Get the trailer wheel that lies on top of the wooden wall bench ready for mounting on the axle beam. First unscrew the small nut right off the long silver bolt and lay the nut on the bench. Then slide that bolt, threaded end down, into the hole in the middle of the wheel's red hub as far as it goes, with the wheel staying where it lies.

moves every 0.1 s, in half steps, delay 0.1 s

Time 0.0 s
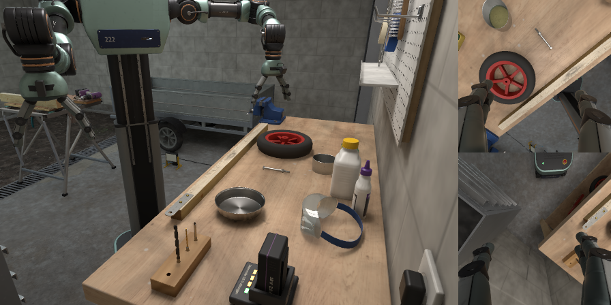C522 R398556413500600500593500537126t500425646i512574647m488574647e369519484 L540562541500600500407500462126t500575645i512426647m488426647e530480617

R496498502 L496496506
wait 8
L498496506t500499500i500501500m500501500e500510502
L500500504t500491500i500509500m500509500e491562513
L496506500t500488500i500512500m500512500e483608513
L494504500t500489500i500511500m500511500
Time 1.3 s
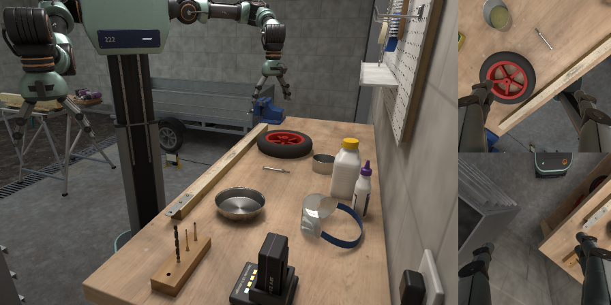C522 R398556413500600500593500537126t500425646i512574647m488574647e369519484 L540562541500600500407500462121t500570646i512432647m488432647e529492619

Lt500492500i500511500m500511500
Lt500493500i500511500m500511500
Lt500494500i500511500m500511500
Lt500494500i500511500m500511500
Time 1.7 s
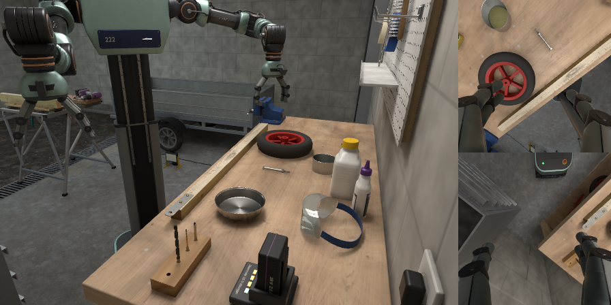C522 R398556413500600500593500537126t500425646i512574647m488574647e369519484 L540563540500600500407500462096t500558646i512446647m488446647e528496619

Lt500494499i500511496m500511496
Lt500493499i500511492m500511492
L496498504t500492499i500513486m500513486
L492500501498500502500t500491497i500512487m500512487
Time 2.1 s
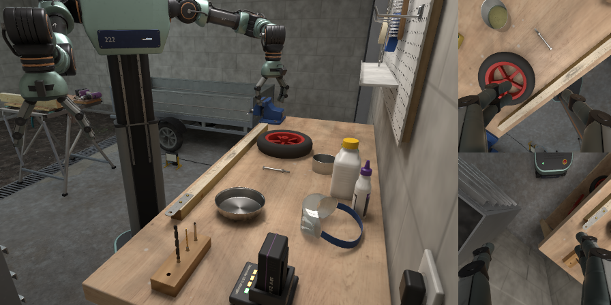C522 R398556413500600500593500537126t500425646i512574647m488574647e369519484 L540563540500600500407500462073t500551645i512460641m488460641e528496619

L486500497496500506500t500491494i500511492m500511492
L480502493493500510500t500491491i500510497m500510497
L473504488489500513500t500487487i500506499m500506499
L467506484487500515500t500489490i500506499m500506499
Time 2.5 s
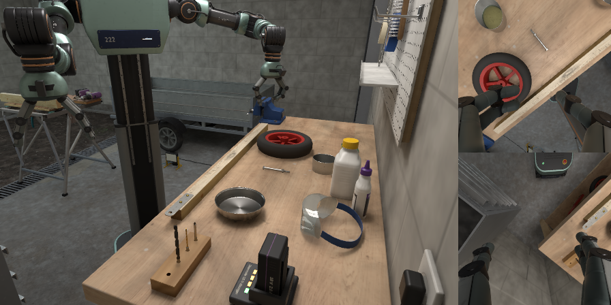C522 R398556413500600500593500537126t500425646i512574647m488574647e369519484 L537564538494600496408493462047t500539638i512474631m488474631e528496619

L461506479485500519500t500491494i500506500m500506500
L455504475483498523500t500494498
L450502471480496525500t500495500i500503500m500503500
L448500467478494527500t500494500
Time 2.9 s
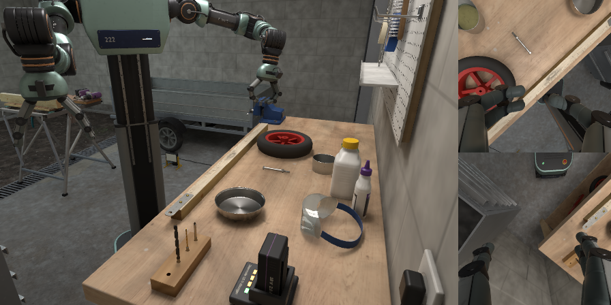C522 R398556413500600500593500537126t500425646i512574647m488574647e369519484 L528566532479597485410475463030t500527629i512480631m488480631e527499620

L448494463476492531500t500496499i500501499m500501499
L449488459472488532500t500499500i500500499m500500499
L451484455470486534500t500499499i500501499m500501499
L459478453470482534500t500496499i500503499m500503499
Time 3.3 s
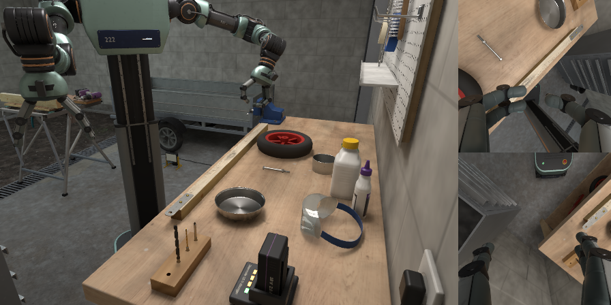C522 R398556413500600500593500537126t500425646i512574647m488574647e369519484 L517564522460585465422448465025t500523629i512481630m488481630e526502621

L465472450470476536500t500499500i500500501m500500501
L473468448470472536500t500499501i500499501m500499501
L487466449470468536500
L503466452472462536500
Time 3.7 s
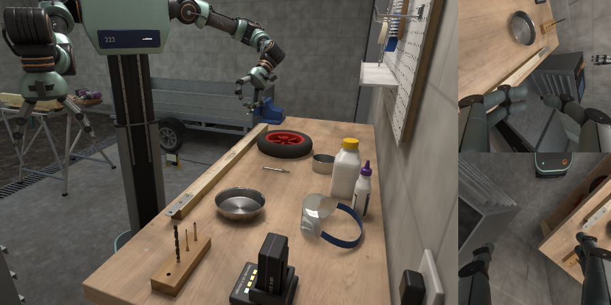C522 R398556413500600500593500537126t500425646i512574647m488574647e369519484 L510558510449561439446422467023t500521629i512481631m488481631e524506622

L519468455474458536500
L535472460476454537500
L548480469480448537500
L563494480486444537500
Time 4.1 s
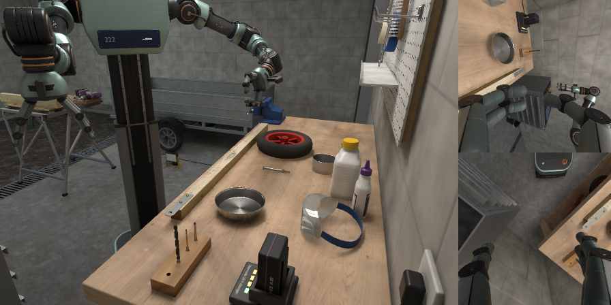C522 R398556413500600500593500537126t500425646i512574647m488574647e369519484 L517551499460534415481406472023t500521630i512481631m488481631e521511624

L577510491492440536500
L584526505498438536500
L585542519504438536500
L582562535510438537500
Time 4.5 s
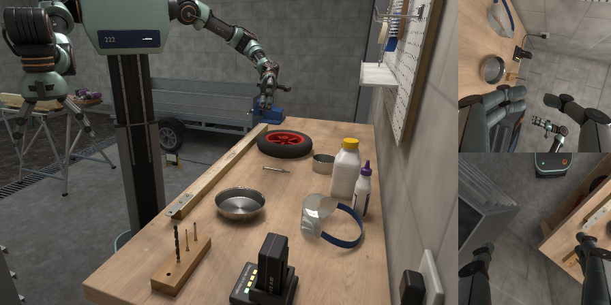C522 R398556413500600500593500537126t500425646i512574647m488574647e369519484 L535555498495524403520405476023t500521630i512481631m488481631e517516627

L577580553518438537500
L564596570524440538500
L549604579525440542500
L535604578523434554500
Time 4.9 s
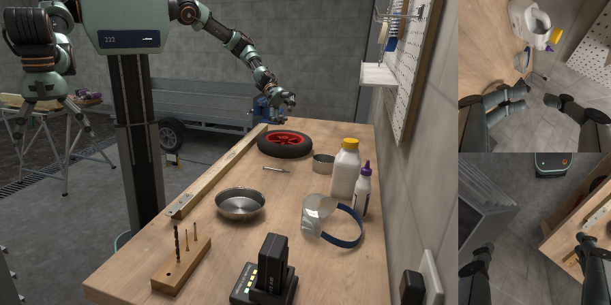C522 R398556413500600500593500537126t500425646i512574647m488574647e369519484 L553576510529541414557420482023t500521630i512481631m488481631e512521630

L519580553510428565500
L505558520495424572500
L488546499487424575500
L471542486485426573500
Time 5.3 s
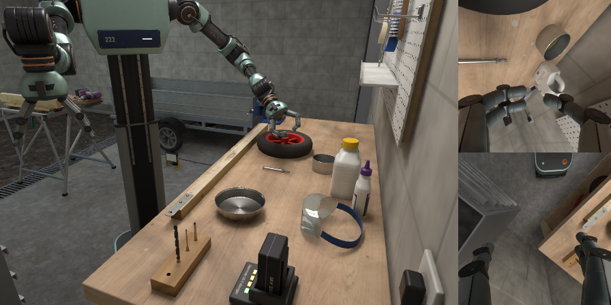C522 R398556414500600500593500537126t500425646i512574647m488574647e369519484 L557594519543563436589460521023t500521630i512481631m488481631e505532627

L453538479487428573500
L440534474489434571500
L438528472496442566500
L453520477505454550500
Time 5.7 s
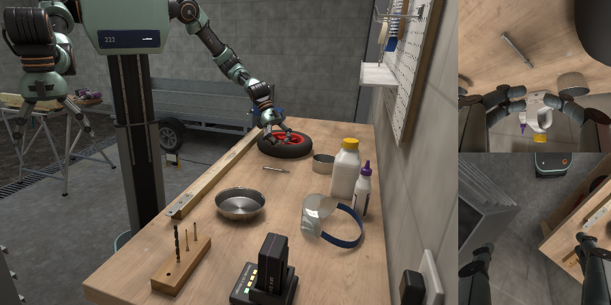C522 R398556413500600500593500537126t500425646i512574647m488574647e369519484 L546603515533580450573511567023t500521630i512481631m488481631e497543615

L479512487514468533500
L498508496523480521500
L506502500525488518500
L504496502523490515500
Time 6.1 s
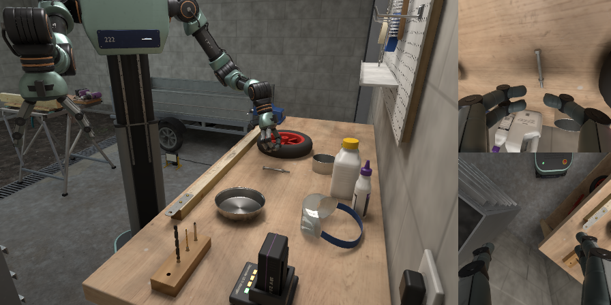C522 R398556413500600500593500537126t500425646i512574647m488574647e369519484 L542606512522592467552518584023t500521630i512481631m488481631e497547602

L500492502523490514500
L496490502521492513500
L492486501519494513500
L490486501517494513500
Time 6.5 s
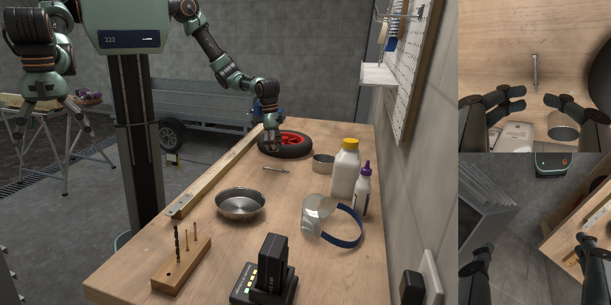C522 R398556413500600500593500537126t500425646i512574647m488574647e369519484 L542605513513598484545509589023t500521630i512481631m488481631e498546592

L490486499515496511500
L490484499513496511500
L490484499511498509500
L490486499510498507500
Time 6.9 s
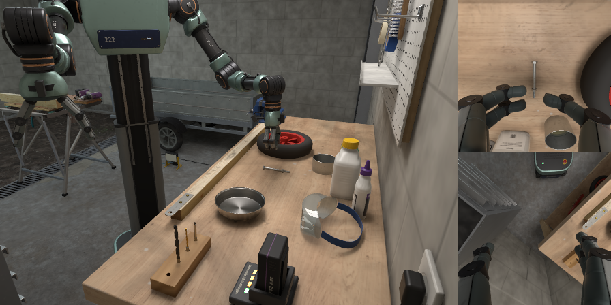C522 R398556413500600500593500537126t500425646i512574647m488574647e369519484 L540603512505600495541503591023t500521630i512481631m488481631e498545585

L492488501508498506500
L494490502
L494494502502500502500
L496496502502500502500
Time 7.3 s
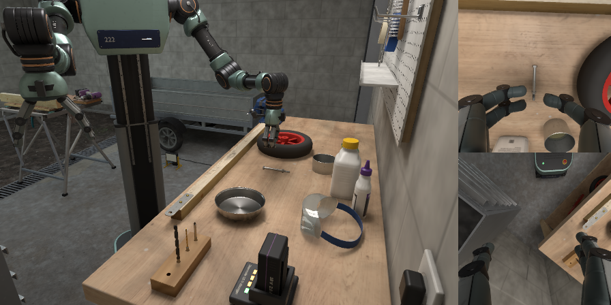C522 R398556413500600500593500537126t500425646i512574647m488574647e369520484 L539601512501600499541500591023t500521630i512481631m488481631e498545582

hold
hold
hold
L498496502
L498504502
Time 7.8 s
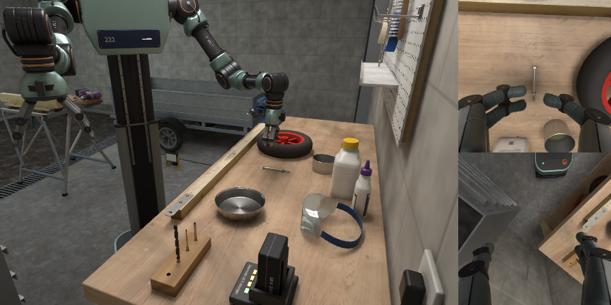C522 R398556413500600500593500537126t500425646i512574647m488574647e369520484 L539601512500600500541500591023t500521630i512481631m488481631e499545582

L496522504
L494538504
L492548503
L492550503500498500500
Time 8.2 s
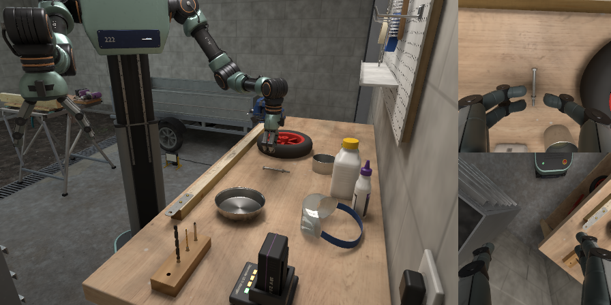C522 R398556413500600500593500537126t500425646i512574647m488574647e369519484 L538609513500600500541500591023t500521630i512481631m488481631e496546581

L492544503
L494530502
L496512502
hold
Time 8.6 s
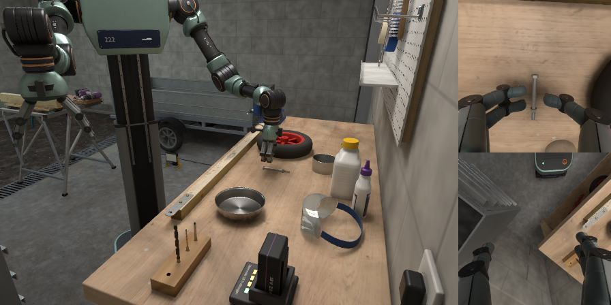C522 R398556413500600500593500537126t500425646i512574647m488574647e369519484 L537616513500600500540500592023t500521630i512481631m488481631e494547580

L498498502
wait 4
L498496502
L498494504
hold
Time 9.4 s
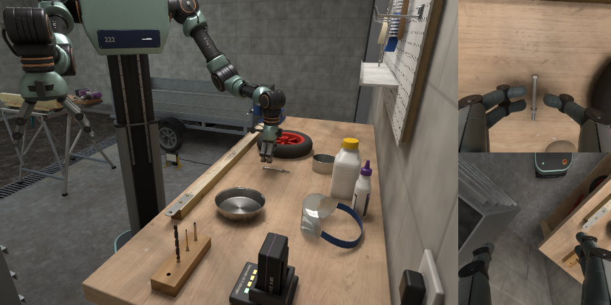C522 R398556413500600500593500537126t500425646i512574647m488574647e369519484 L537616513500600500540500592023t500521630i512481631m488481631e494547580

hold
hold
L498508502
L498518502
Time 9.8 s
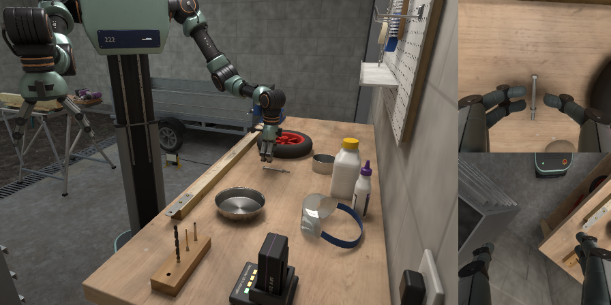C522 R398556413500600500593500537126t500425646i512574647m488574647e369519484 L537616513500600500540500592023t500521630i512481631m488481631e494547580

L496522502
L498522502
L498520502
L498520502
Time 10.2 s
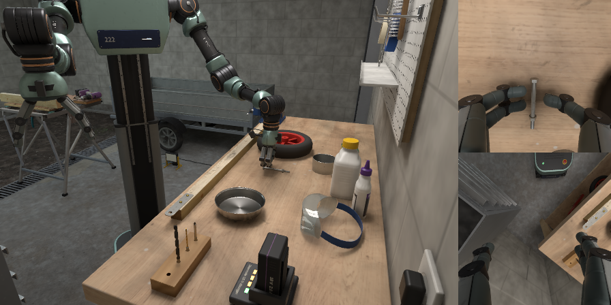C522 R398556413500600500593500537126t500425646i512574647m488574647e369519484 L537622513500600500540500592023t500521630i512481631m488481631e493548578

L498518502
L498514500
L498510502
L498506502
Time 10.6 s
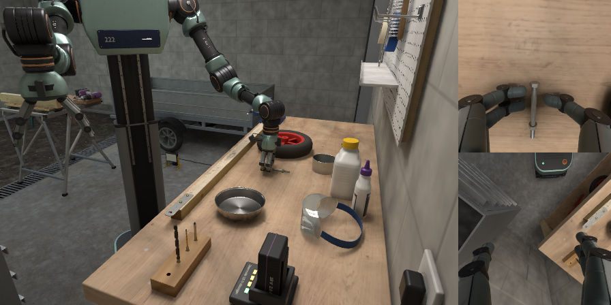C522 R398556413500600500593500537126t500425646i512574647m488574647e369520484 L537626513500600500540500592023t500521630i512481631m488481631e493547577

L498504502
L498504502
hold
hold
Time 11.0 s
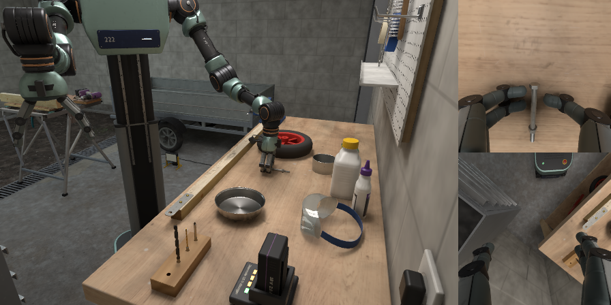C522 R398556413500600500593500537126t500425646i512574647m488574647e369519484 L537627513500600500540500592023t500521630i512481631m488481631e493547576

hold
R500498502 Lt500496500i500504500m500504500
Lt500495500i500505500m500505500
hold
Lt500497500i500505500m500505500
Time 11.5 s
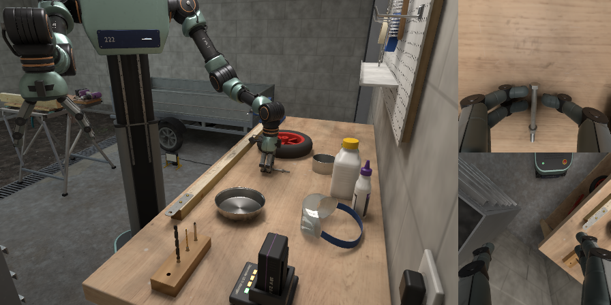C522 R398556413500600500593500537126t500425646i512574647m488574647e369519484 L537627513500600500540500592015t500517629i512485630m488485630e493547576

Lt500497500i500505500m500505500
Li500505500m500505500
Lt500497500i500505500m500505500
Lt500496500i500505500m500505500
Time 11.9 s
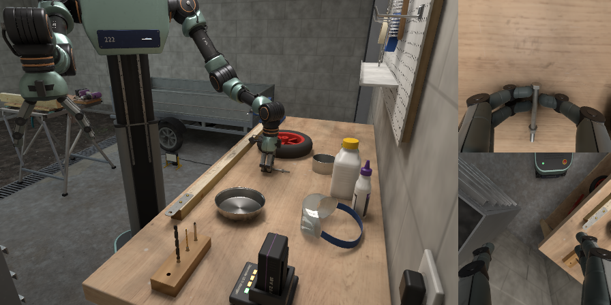C522 R398556413500600500593500537126t500425646i512574647m488574647e369519484 L537627513500600500540500592007t500514629i512490630m488490630e493547576

Lt500499500i500505500m500502500
Lt500498499i500502499m500502499
Lt500492495i500506496m500506496
Lt500486491i500510493m500511493
Lt500485489i500511492m500512492
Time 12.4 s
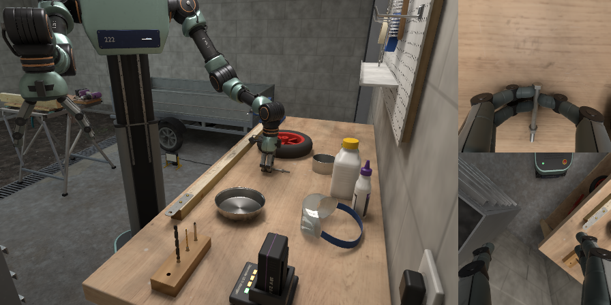C522 R398556413500600500593500537126t500425646i512574647m488574647e369519484 L537627513500600500540500592002t500512628i512493630m488492630e493547576

L498496502t500485491i500512493m500513493
L498490502
L498484502
L498482502
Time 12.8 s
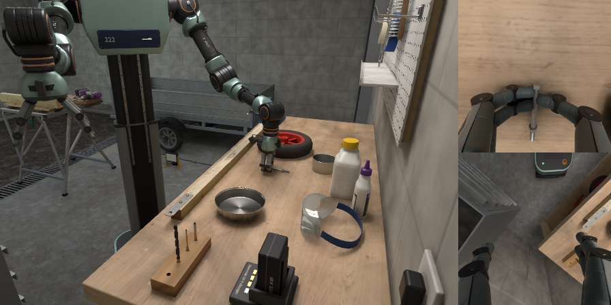C522 R398556413500600500593500537126t500425646i512574647m488574647e369520484 L537625513500600500540500592001t500510628i512493630m488492630e493548577

L498480502
L498478502
L498478502
L500478502
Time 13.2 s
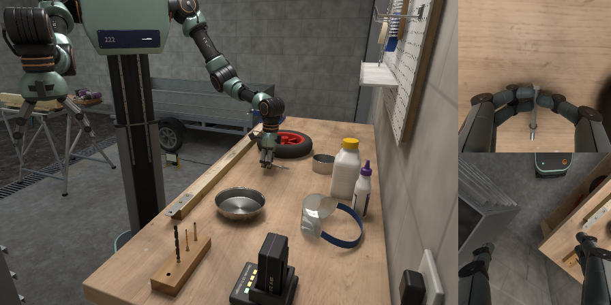C522 R398556413500600500593500537126t500425646i512574647m488574647e369520485 L537622513500600500540500592001t500510628i512493630m488492630e493548578

L500476502
L498474500
L498478502
L498482502
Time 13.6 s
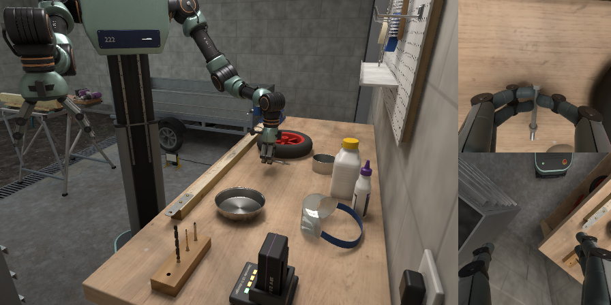C522 R398556413500600500593500537126t500425646i512574647m488574647e369520485 L537617513500600500540500592001t500510628i512493630m488492630e494547580

L498488502
L498494502i500513493m500514491
hold
hold
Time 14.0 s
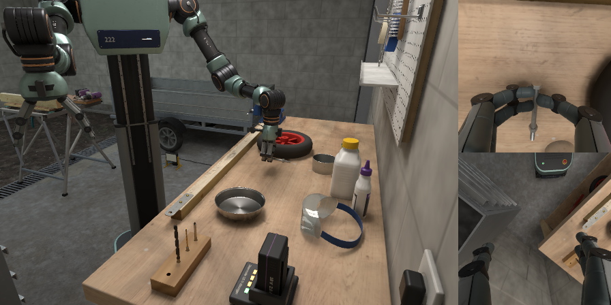C522 R398556413500600500593500537126t500425646i512574647m488574647e369520484 L537616513500600500540500592001t500511628i512493630m488492630e494547580

R508498506502518496500t500508500i500492500m500492500 L489484489496512498500
R519498511506538492500t500512500i500488500m500488500 L477470477492524495500
R529498516511556491500t500511500i500489500m500489500 L468458464490538495500
R535496520513568489500t500509499i500490499m500490499 L461448455488548493500
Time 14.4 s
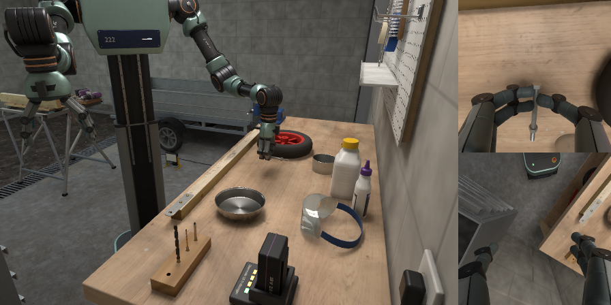C522 R403556415505600504599495512109t500436646i512563647m488563647e370518484 L533611508502600495555503583001t500511628i512493630m488493630e492548580

R537496520517574489500t500507500i500489500m500489500 L457444451484550493500
R537496522521576489500t500506500i500489500m500489500 L455442449484552493500
R537492522521574491500t500506500i500488500m500488500 L457444451486550493500
R537492522522574493500t500507500i500489500m500489500 L459444451484550493500
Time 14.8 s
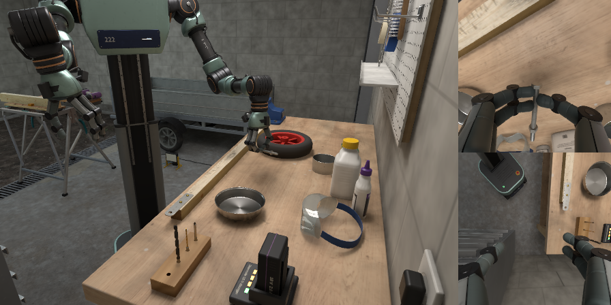C522 R412555420516598512589490456089t500444646i512550647m488550647e372517484 L524598496503599483583507556001t500511628i512493630m488493630e488550578

R537490524526574496500t500507500i500489500m500489500 L459444453484550493500
R537488524528572498500t500508500i500488500m500488500 L457442455485550491500
R537486524530572498500t500509500i500488500m500488500 L455442453483550491500
R535486524532570500500t500509500i500488500m500488500 L457444453485550491500
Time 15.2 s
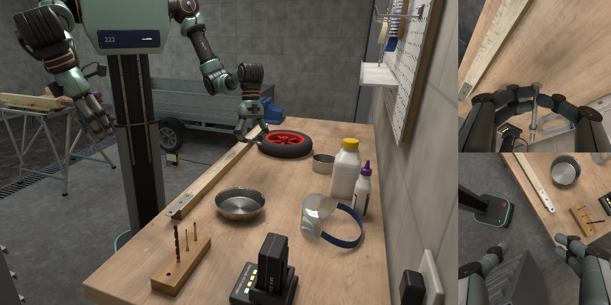C522 R421553425527594520553503415066t500453646i512536647m488536647e373516484 L515586485501596471598505520001t500511628i512493630m488493630e485551574

R534486526536570500500t500509500i500488500m500488500 L457442453485550491500
R536484526538570502500t500510500i500488500m500488500 L455440453483550491500
R535484524538568504500t500512500i500488500m500488500 L457442455483548491500
R535482522540568505500t500512500i500494500m500494500 L457442457483548491500
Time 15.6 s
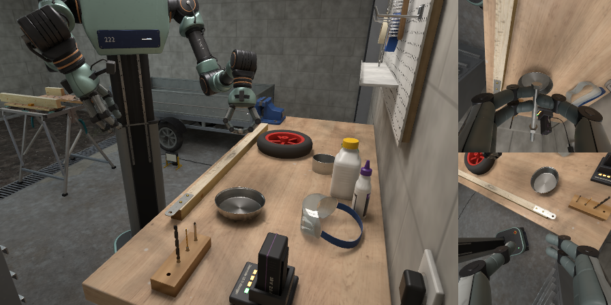C522 R429550430538588528504529404040t500465646i512522647m488522647e374515484 L506574475494592460598498482001t500511628i512493630m488493630e481550567

R537482522544568507500t500513500i500495500m500495500 L455440455481550489500
R535482522544564507500i500499500m500499500 L455444457481550489500
R535480520546562507500t500507498i500493498m500493498 L455442455481550489500
R535480518548562509500t500504500i500499500m500499500 L455442457483548489500
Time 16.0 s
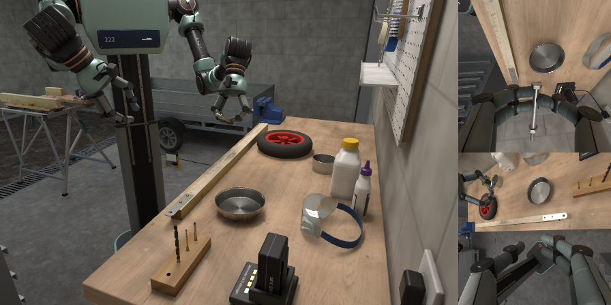C522 R438546434550579535458557429023t500478646i512518647m488518647e376515485 L496561464485586451584485448001t500511628i512493630m488493630e478547558

R535480518547560511500t500506498i500496498m500496498 L458448461483542489500
R535480518551560511500t500512496i500493497m500493497 L464452466485538491500
R535478516552558509500t500501500i500502500m500502500 L472462474488530493500
R535478516553556511500 L479472483490522493500
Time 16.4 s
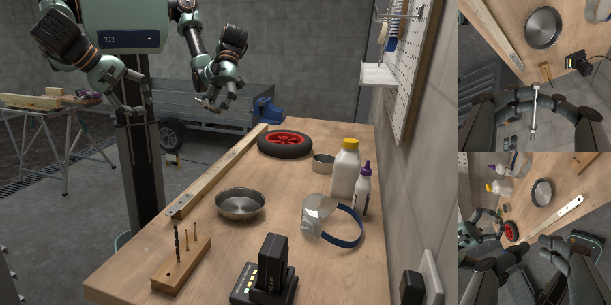C522 R446542437560570539432570479009t500486643i512512644m488512644e377515485 L488552456476582448564473428001t500511628i512493630m488493630e476543551

R535478516555552512500 L489484491494512496500
R533478516557550512500i500503501m500503501
R535478514559552512500
R535478512559550512500
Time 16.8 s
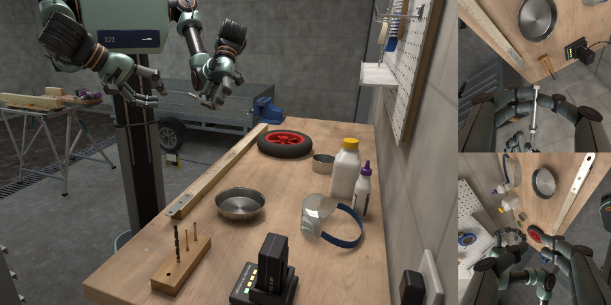C522 R455537440570559541428560536019t500482645i512518646m488518646e378516486 L487550454475581447560470426001t500511628i512493630m488493630e475543549

R535476512561548514500
R533480512557542512500
R531494516536526506500
R529508518 Lt500487492i500513491
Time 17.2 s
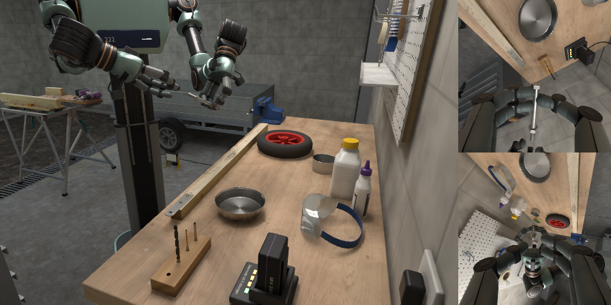C522 R463534442577549540441532574019t500481645i512518646m488518646e380517488 L487550454475581447560470426001t500511628i512493630m488493630e475543549

R523512515502502500500
R515510513
R509506511
R504502506
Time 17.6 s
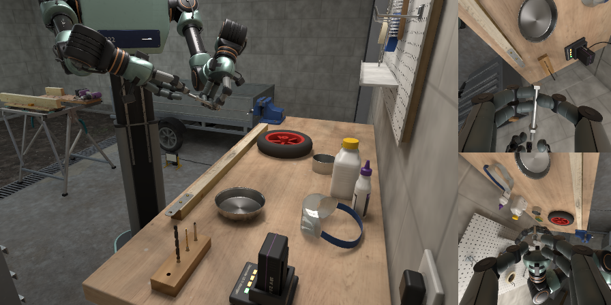C522 R467536444578548540442531575019t500481645i512518646m488518646e382517490 L487550454475581447560470426001t500511629i512493630m488493630e475543549

hold
R498498504
hold
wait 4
R494496506
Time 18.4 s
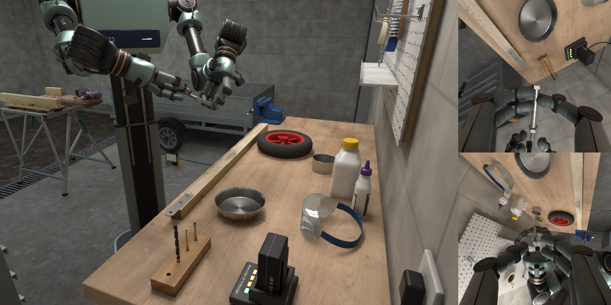C522 R468536444578549540442532575019t500481645i512518646m488518646e383517490 L487550454475581447560470426001t500511629i512493630m488493630e475543549

hold
hold
hold
R505500508504500500500
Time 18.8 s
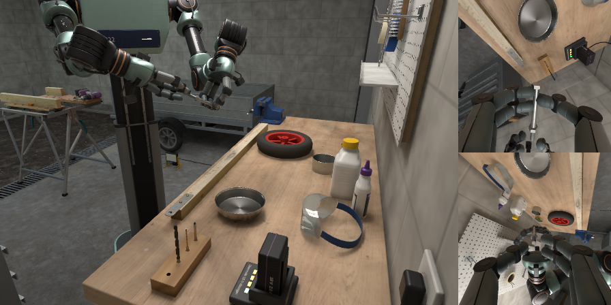C522 R467536445578549540442532575019t500481645i512518646m488518646e382518491 L487550454475581447560470426001t500511629i512493630m488493630e475543549

R513502513506502502500
R515504515504502502500
R515508515
R515510513
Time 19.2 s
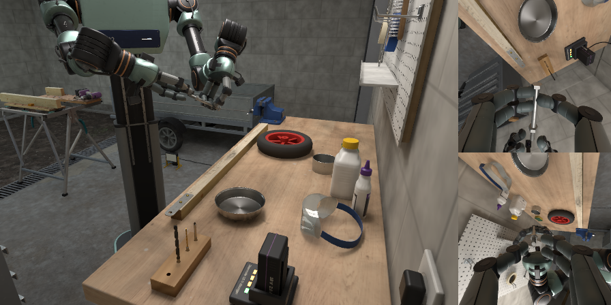C522 R470538447577548541442528576019t500481645i512518646m488518646e384518492 L487550454475581447560470426001t500511629i512493630m488493630e475543549

R517510513
R517508513
R513506511
R505502508
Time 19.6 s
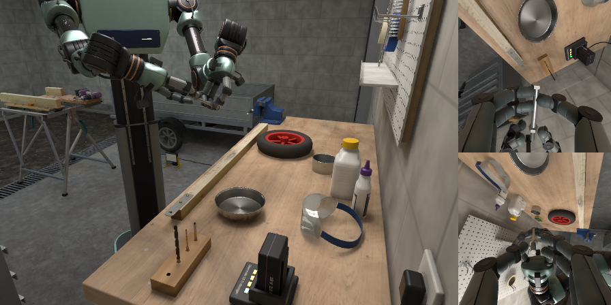C522 R475540449577548541442528576019t500481645i512518646m488518646e386517493 L487550454475581447560470426001t500511629i512493630m488493630e475543549

hold
hold
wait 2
R496498502t500504500i500496500m500496500
R498500500498500498500
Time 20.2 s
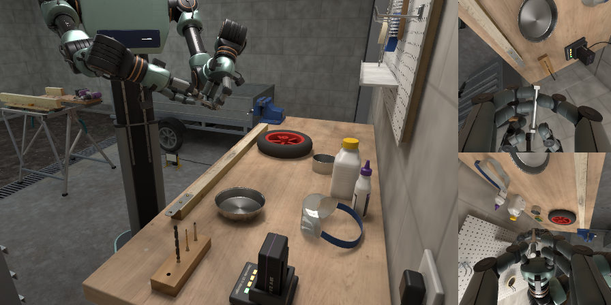C522 R475541449577548541442528576019t500482645i512518646m488518646e386517493 L487550454475581447560470426001t500511629i512493630m488493630e475543549

R498500500498498498500t500504500i500496500m500496500
R498498500498498500500t500504500i500496500m500496500
Rt500499500i500496500m500496500
R496498504498500498500i500496500m500495500
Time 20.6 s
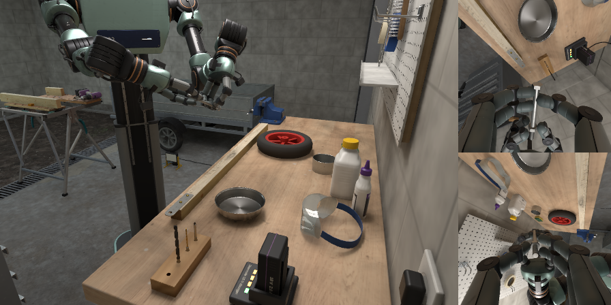C522 R476541448577548541441530575010t500486645i512513646m488513646e386516492 L487550454475581447560470426001t500511629i512493630m488493630e475543549

R496498506496498498500i500495500m500495500
Ri500495500m500495500
R498496504494496498500i500495500m500495500
R498498502485492491500t500501500i500499500m500499500
